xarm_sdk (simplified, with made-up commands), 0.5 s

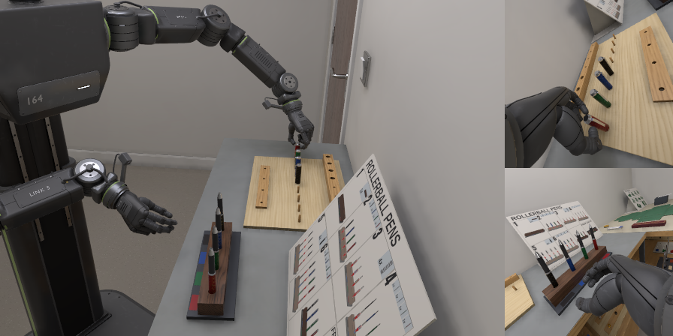R 382 50 73, 49 69 -53, 81 -58 0, 26, tips 13 20 104, 20 58 105, 5 59 105, -8 34 55, -18 33 50. L 403 596 60, 0 0 -100, -95 32 0, 15, tips 14 -20 91, 14 -59 91, 6 -37 62, -8 -34 55, -18 -33 50. Base. Camera 977 -480 616, -51 73 -46, 81 58 2
right.set_servo_cartesian([382.1, 49.8, 72.5, -179.7, -58.0, 54.2])
right.set_gripper_position(273)
right.move_thumb(12.7, 20.1, 104.2)
right.move_index(20.1, 58.4, 105.2)
right.move_middle(5.2, 58.8, 105.4)
right.move_ring(-8.4, 34.0, 55.4)
right.move_little(-18.2, 32.6, 50.4)
left.set_servo_cartesian([402.8, 596.4, 60.4, -180.0, -0.2, -108.7])
left.set_gripper_position(156)
left.move_thumb(14.0, -20.3, 90.7)
left.move_index(14.1, -58.5, 91.3)
left.move_middle(5.5, -36.8, 62.1)
left.move_ring(-8.1, -33.6, 55.4)
left.move_little(-18.2, -32.9, 49.8)
base.move(0.0, 0.0, 0.0)

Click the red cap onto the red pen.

right.set_servo_cartesian([381.8, 49.7, 72.6, -179.7, -58.0, 54.2])
right.set_gripper_position(274)
right.move_thumb(12.6, 20.3, 104.2)
right.move_index(20.1, 58.7, 105.2)
right.move_middle(4.7, 58.7, 105.3)
right.move_ring(-8.5, 34.1, 55.1)
right.move_little(-17.7, 33.0, 50.1)
left.set_servo_cartesian([402.1, 596.5, 58.0, -180.0, -0.1, -108.7])
left.set_gripper_position(95)
left.move_thumb(15.0, -25.3, 90.7)
left.move_index(15.1, -53.5, 91.3)
left.move_middle(5.5, -36.8, 62.2)
left.move_ring(-8.2, -33.6, 55.5)
left.move_little(-18.1, -32.9, 49.3)
base.move(0.1, 0.0, 0.0)
